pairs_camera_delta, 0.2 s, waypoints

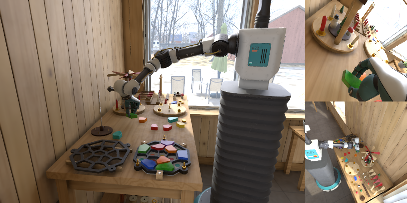R -136 75 1209, 1 96 29, 46 -26 85, 29, tips 15 23 124, 24 68 125, 6 67 125, -9 41 57, -21 41 52. Base. Camera 489, 0 -96 -29

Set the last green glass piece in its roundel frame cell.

position x=+0 y=-3 z=-1 grip=-15 thumb thumb_x=+1 thumb_y=+14 thumb_z=-3 index index_x=-1 index_y=-7 index_z=-2 middle middle_x=+0 middle_y=-8 middle_z=-3 ring ring_x=-1 ring_y=+0 ring_z=+0 little little_x=+0 little_y=+0 little_z=+0 | base forward=+0 left=+0 turn_left=+0.0
